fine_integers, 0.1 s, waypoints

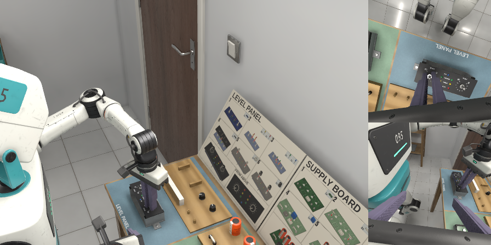R 264 -127 179, -4 79 -61, 100 5 0, 128. L 435 69 62, 0 0 -100, -53 85 0, 11. Camera 242 -866 1056, 26 77 -58, 94 -33 -2
26380,-12672,17908,-16337,-17088,-7980,12800,43485,6900,6171,-8598,30170,46,1110

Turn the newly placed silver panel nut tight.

26343,-12659,18006,-16338,-17088,-7982,12800,43461,6887,6220,-903,31352,28,11
